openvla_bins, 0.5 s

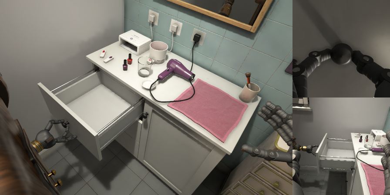R 299 82 486, -78 -50 37, 63 -62 48, 126, tips 0 -75 145, 23 74 147, 0 74 147, -23 74 147. L -424 144 945, 45 -48 75, -42 -86 -30, 26, tips 0 23 144, 23 -79 145, 0 -21 147, -23 -79 145. Camera 1503, 9 -69 -72

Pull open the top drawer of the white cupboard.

128 128 128 128 128 128 255 128 128 128 128 128 128 128 128 128 128 128 128 128 128 128 128 128 128 71 128 158 142 128 124 126 128 87 153 128 124 126
